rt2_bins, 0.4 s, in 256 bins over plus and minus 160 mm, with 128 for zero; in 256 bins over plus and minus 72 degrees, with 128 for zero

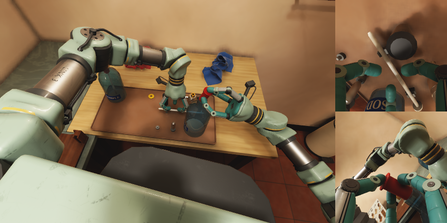R 442 -27 1073, 8 95 29, 2 29 -96, 24, tips 0 -19 146, 18 11 145, -17 10 146. L 506 90 859, -17 -2 -99, 98 12 -17, 36, tips 0 26 132, 22 -13 133, -22 -13 132. Base. Head 14 57. Camera 94 17 1476, 52 13 -84, 25 -97 0

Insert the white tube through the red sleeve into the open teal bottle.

0 128 128 127 122 128 128 240 128 128 128 128 128 128 128 128 128 128 128 128 128 128 128 190 128 128 128 128 128 128 128 128 128 128 128 128 128 128
